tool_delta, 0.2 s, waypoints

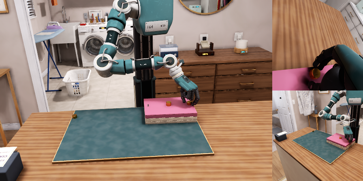R 240 534 1089, 0 100 0, 81 1 -58, 34, tips 15 22 125, 24 71 126, 6 71 125, -10 41 66, -22 39 59. Base. Camera 1495, -2 39 92, 100 4 0

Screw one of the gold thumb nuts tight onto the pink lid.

R499501499499500448500t500500500i500501500m500500500r500500500l501500500 B500500500
